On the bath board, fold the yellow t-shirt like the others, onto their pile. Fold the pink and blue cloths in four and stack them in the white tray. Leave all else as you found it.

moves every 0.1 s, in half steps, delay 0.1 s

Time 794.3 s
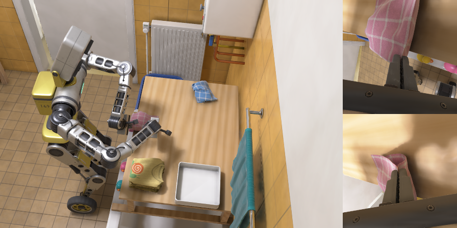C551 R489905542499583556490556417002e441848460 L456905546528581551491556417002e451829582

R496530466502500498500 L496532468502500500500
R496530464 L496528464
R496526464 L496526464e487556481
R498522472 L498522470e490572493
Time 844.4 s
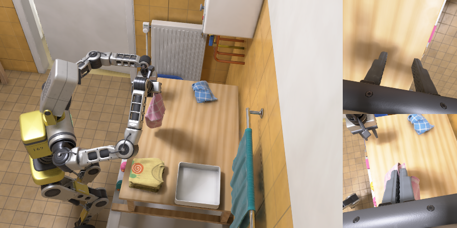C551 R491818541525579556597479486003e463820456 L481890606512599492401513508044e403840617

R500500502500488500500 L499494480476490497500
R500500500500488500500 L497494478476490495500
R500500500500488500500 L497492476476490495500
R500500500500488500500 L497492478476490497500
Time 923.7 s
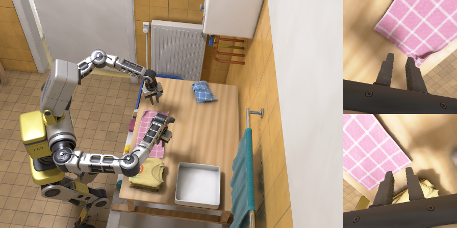C551 R499893510501600501587500451022e467838445 L490893584514599499407513465022e413826601

R502500460500508500500 L522500461500508500500 B500500519
R502500460498508502500 L524498463500508500500 B500500517
R500500462498508502500 L522500465500508500500 B500500516
R502500466500508500500 L520502469500508500500 B500500515
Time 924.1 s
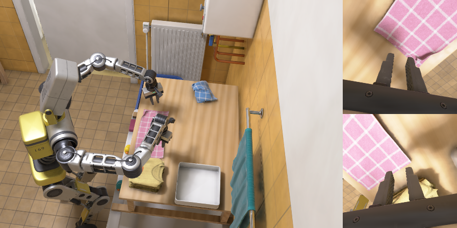C551 R499893509500600500587500450022e469838443 L491893583514599498407513465022e413828597

R502500470500506500500 L518500473500506500500 B500500513
R502500474500506500500 L516498475500506500500 B500500510
R499500476 L515500477 B500500508
R501500478500504500500 L513500481500504498500 B500500506
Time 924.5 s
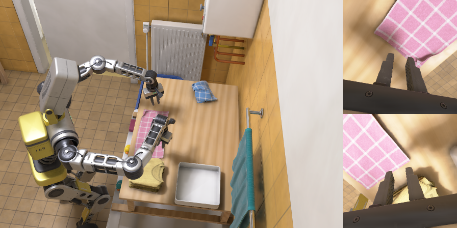C551 R499893507500600500586500449022e469838441 L491893582514599498407512467022e413830594

R501500484500504500500 L509500485500504498500
R501500488 L507500488 B500500501
R501500490500502500500 L507500490500502500500
R500500492 L504500492
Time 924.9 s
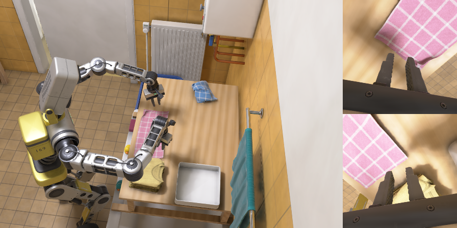C551 R499893505500600500586500448022e469838439 L493893580515599498406513468022e414830592

R500500494500502500500 L502500496
hold
hold
L500500500
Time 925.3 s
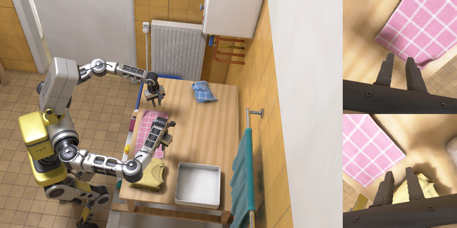C551 R500893504500600500585500447022e469838438 L493893579514599498406513468022e414830591

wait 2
R500500508500508500526 L490500501500494500526
R497500518500516502500 L480500501498488498500
R496502530500524502500 L468500500496482498500
R496504538498530502500 L460502498494476498500
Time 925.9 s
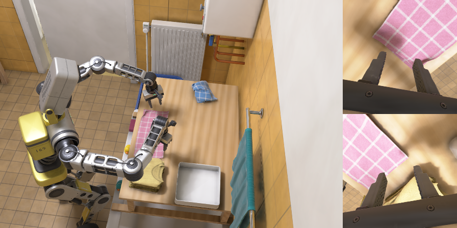C551 R499894509499600500577501436048e470838442 L488893579516599498410514459048e411828596

R496506542498534504500 L458504496494474498500
R498506540500534504500 L458506492494474498500
R498506538500534504500 L463506488494474498500
R498508538500534502500 L465506486494474498500
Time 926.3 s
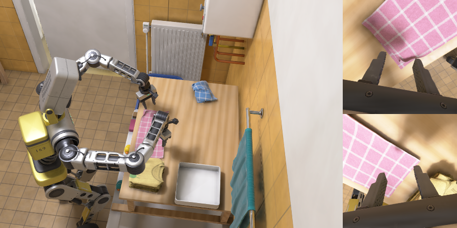C551 R499895516497600500561502421048e471839450 L480894578518598497419513443048e405823603

R500510540500534502500 L469506484494474498500
R502510538500534502500 L473506480496474498500
R502510536498534504500 L479508479496472498500
R502510536498532504500 L483508477494472498500
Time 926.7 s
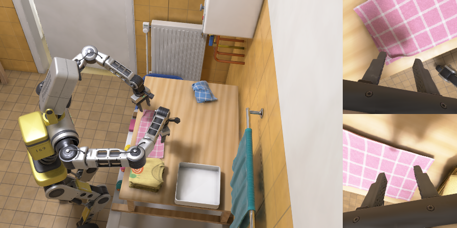C551 R499897524494600500539502408048e472840459 L475896574521598498432513428048e401820605

R502510538500532502500 L489508475494472498500
R504510538500530502500 L494510470494472498500
R508510539500526502500 L497512458492470500500e511486479
R508512541498524502500 L497512448492468500500
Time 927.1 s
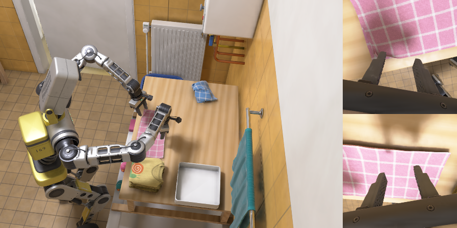C551 R500899533492600501518502402048e471841468 L473898567523597497449510414048e403818603

R510514541498522500500 L496514438492468500500
R510516541498522500500 L494518432492468498500
R510518537498522500500 L496522436490466497500
R508522531500522500500 L495526444490466499500
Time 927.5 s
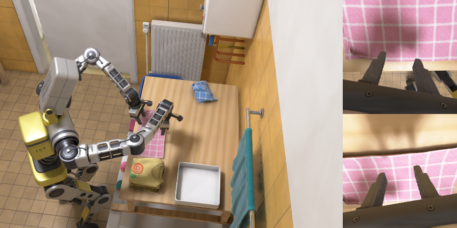C551 R502902541492600500501500400048e469843480 L472902553525597497471504404048e407816595

R507530520500520500500 L498534462492470500500
R505538510498516502500 L499542478494476498500
R502546504498510500500 L500548492496486500500
R500548502 L500546498
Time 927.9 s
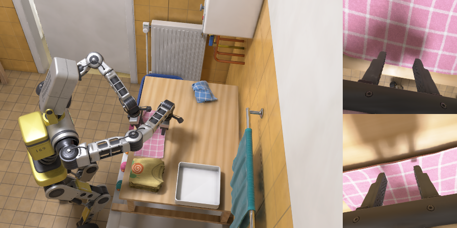C551 R503910544491600501489500401048e467848485 L471910548525597497488500401048e411819590

R500530500 L500530500
R500510500
hold
hold
